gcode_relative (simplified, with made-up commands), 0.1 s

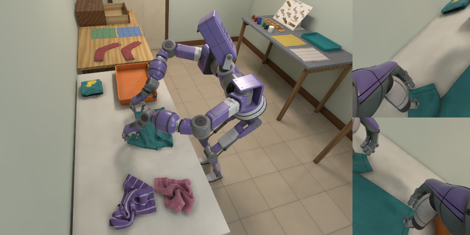R 619 -116 44, 0 0 -100, 100 -1 0, 29, tips 15 25 125, 21 69 126, 4 69 126, -12 70 122. L 692 102 44, 0 0 -100, -97 26 0, 29, tips 15 -25 124, 21 -69 125, 4 -69 125, -12 -70 122. Base. Camera 714 931 1034, -23 -66 -71, -96 28 5

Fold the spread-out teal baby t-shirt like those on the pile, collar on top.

T1 G91 G1 X0.0 Y-0.1 Z-1.2 A0.0 B-0.1 C0.4 S28.8
T2 G91 G1 X-0.6 Y0.2 Z-1.0 A0.0 B0.0 C0.0 S28.9
